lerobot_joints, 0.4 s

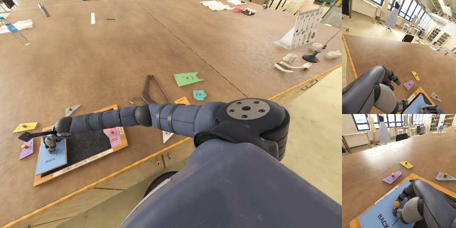R joints 57 -9 -70 53 42 -36 64, 611 244 64, -11 63 -77, 98 17 0, 2, tips 15 34 124, 16 58 126, 7 45 63, -10 42 56, -22 42 51. L joints 0 27 44 127 54 -80 62, 469 424 247, 63 -62 -47, -66 -75 11, 23, tips 15 -20 124, 15 -73 125, 6 -44 74, -10 -40 66, -22 -39 60. Torso joints 675. Base. Camera 102 -49 595, 41 -39 -82, -69 -72 0
{"right_j1.pos": 57.4, "right_j2.pos": -8.6, "right_j3.pos": -69.8, "right_j4.pos": 52.7, "right_j5.pos": 42.2, "right_j6.pos": -36.4, "right_j7.pos": 63.7, "right_grip.pos": 2, "right_thumb_x.pos": 15.2, "right_thumb_y.pos": 34.0, "right_thumb_z.pos": 124.3, "right_index_x.pos": 15.9, "right_index_y.pos": 57.6, "right_index_z.pos": 125.8, "right_middle_x.pos": 6.9, "right_middle_y.pos": 44.9, "right_middle_z.pos": 62.8, "right_ring_x.pos": -10.4, "right_ring_y.pos": 42.3, "right_ring_z.pos": 56.2, "right_little_x.pos": -22.0, "right_little_y.pos": 41.9, "right_little_z.pos": 51.1, "left_j1.pos": -0.4, "left_j2.pos": 26.8, "left_j3.pos": 43.7, "left_j4.pos": 126.6, "left_j5.pos": 53.7, "left_j6.pos": -80.4, "left_j7.pos": 62.5, "left_grip.pos": 24, "left_thumb_x.pos": 15.0, "left_thumb_y.pos": -20.3, "left_thumb_z.pos": 124.5, "left_index_x.pos": 15.3, "left_index_y.pos": -73.3, "left_index_z.pos": 125.3, "left_middle_x.pos": 6.1, "left_middle_y.pos": -43.7, "left_middle_z.pos": 74.0, "left_ring_x.pos": -9.9, "left_ring_y.pos": -40.3, "left_ring_z.pos": 66.2, "left_little_x.pos": -21.5, "left_little_y.pos": -39.2, "left_little_z.pos": 59.7, "t1.pos": 674.9, "forward.pos": 0.0, "left.pos": 0.0, "turn_left.pos": 0.0}

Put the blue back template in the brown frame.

{"right_j1.pos": 58.4, "right_j2.pos": -8.8, "right_j3.pos": -73.8, "right_j4.pos": 50.5, "right_j5.pos": 44.2, "right_j6.pos": -33.2, "right_j7.pos": 65.3, "right_grip.pos": 0, "right_thumb_x.pos": 16.8, "right_thumb_y.pos": 45.8, "right_thumb_z.pos": 120.5, "right_index_x.pos": 18.1, "right_index_y.pos": 46.3, "right_index_z.pos": 121.6, "right_middle_x.pos": 6.9, "right_middle_y.pos": 44.9, "right_middle_z.pos": 62.6, "right_ring_x.pos": -10.6, "right_ring_y.pos": 42.5, "right_ring_z.pos": 55.9, "right_little_x.pos": -21.6, "right_little_y.pos": 41.9, "right_little_z.pos": 51.1, "left_j1.pos": -0.4, "left_j2.pos": 26.7, "left_j3.pos": 43.7, "left_j4.pos": 126.7, "left_j5.pos": 53.7, "left_j6.pos": -80.4, "left_j7.pos": 62.5, "left_grip.pos": 24, "left_thumb_x.pos": 15.3, "left_thumb_y.pos": -20.2, "left_thumb_z.pos": 123.9, "left_index_x.pos": 15.0, "left_index_y.pos": -73.4, "left_index_z.pos": 125.3, "left_middle_x.pos": 6.0, "left_middle_y.pos": -43.8, "left_middle_z.pos": 73.5, "left_ring_x.pos": -9.9, "left_ring_y.pos": -40.3, "left_ring_z.pos": 66.2, "left_little_x.pos": -21.3, "left_little_y.pos": -39.2, "left_little_z.pos": 59.8, "t1.pos": 675.1, "forward.pos": 0.0, "left.pos": 0.0, "turn_left.pos": 0.0}
